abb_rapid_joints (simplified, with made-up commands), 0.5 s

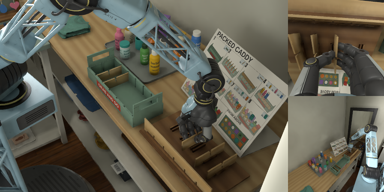R joints 71 40 26 102 -19 44 -116, 471 -514 871, 1 6 -100, 19 98 6, 0, tips 0 -12 175, 30 9 178, 0 10 178, -30 10 177. Torso joints 462. Base. Camera -223 -967 1778, 52 53 -67, 72 -70 0
MoveAbsJ [71.4,40.1,25.6,102.4,-19.5,44.2,-115.8], v10, fine, tool0;
g_MoveTo 0.0;
Set_thumb [0.0,-12.5,175.2];
Set_index [30.3,9.5,178.0];
Set_middle [0.0,9.6,178.1];
Set_ring [-30.3,9.9,177.4];
Set_torso [461.8];
Set_base [0.0,0.0,0.0];

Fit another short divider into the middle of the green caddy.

MoveAbsJ [70.8,27.8,30.2,111.6,-13.8,47.7,-112.7], v300, fine, tool0;
g_MoveTo 0.5;
Set_thumb [0.0,10.3,163.3];
Set_index [30.3,-3.1,172.7];
Set_middle [0.0,-4.3,172.2];
Set_ring [-30.3,-1.7,172.0];
